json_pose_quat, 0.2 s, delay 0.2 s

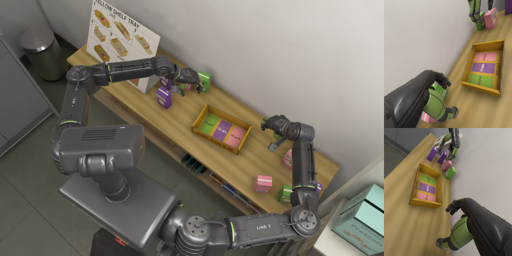R 571 -251 951, 9 -4 -100, 46 89 0, 69, tips 15 5 124, 24 89 125, 6 89 125, -10 40 66, -21 39 60. L 579 133 951, -1 -1 -100, -77 64 0, 54, tips 15 -12 124, 24 -81 125, 7 -81 125, -10 -40 66, -21 -39 59. Base. Camera -87 -312 2116, 39 26 -88, 53 -85 -1
{"right": {"position": [0.571, -0.251, 0.951], "rotation": [0.047, 0.237, 0.970, -0.011], "gripper": 0.069, "thumb": [0.015, 0.005, 0.124], "index": [0.024, 0.089, 0.125], "middle": [0.006, 0.089, 0.125], "ring": [-0.010, 0.040, 0.066], "little": [-0.021, 0.039, 0.060]}, "left": {"position": [0.579, 0.133, 0.951], "rotation": [0.006, 0.426, -0.905, 0.003], "gripper": 0.054, "thumb": [0.015, -0.012, 0.124], "index": [0.024, -0.081, 0.125], "middle": [0.007, -0.081, 0.125], "ring": [-0.010, -0.040, 0.066], "little": [-0.021, -0.039, 0.059]}, "base": [0.000, 0.000, 0.000]}

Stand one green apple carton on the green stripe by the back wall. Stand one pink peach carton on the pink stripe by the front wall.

{"right": {"position": [0.616, -0.346, 0.942], "rotation": [0.112, 0.235, 0.965, -0.028], "gripper": 0.070, "thumb": [0.015, 0.004, 0.124], "middle": [0.006, 0.090, 0.125], "little": [-0.021, 0.039, 0.059]}, "left": {"position": [0.632, 0.184, 0.946], "rotation": [0.006, 0.654, -0.757, 0.002], "index": [0.023, -0.082, 0.125], "little": [-0.021, -0.039, 0.060]}}
